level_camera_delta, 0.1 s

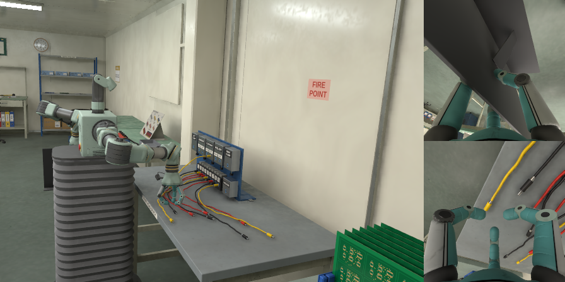R -149 577 1517, 5 99 -11, 91 0 42, 34, tips 0 -25 133, 22 13 133, -22 13 132. L -939 599 2450, -12 97 23, 41 25 -87, 0, tips 0 7 146, 5 -6 146, -4 -6 145. Base. Camera 650, 1 18 98, 100 -6 0

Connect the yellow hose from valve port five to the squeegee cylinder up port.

R500552502501501499500t500501500i500500500m500500500 L500496499500500500558t500463468i461526451m538526454
